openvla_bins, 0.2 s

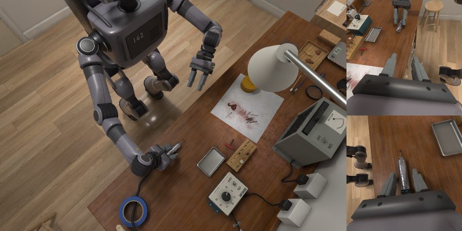R -11 162 892, 49 -7 87, 68 65 -33, 44. L 97 -132 906, -31 91 28, -78 -41 46, 42. Camera 913, 1 -39 -92

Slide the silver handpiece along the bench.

116 121 112 128 128 128 118 128 128 128 128 128 128 113
